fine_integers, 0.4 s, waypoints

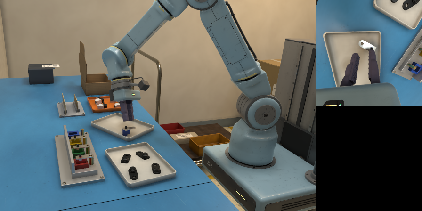R 463 -124 59, -4 44 -90, 72 63 28, 22. Camera 701 733 419, -35 -87 -34, -93 35 5
46314,-12430,5885,-11152,-26427,-5852,2197

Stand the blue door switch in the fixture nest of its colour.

45405,-11096,6884,-5999,-31504,-3213,2197
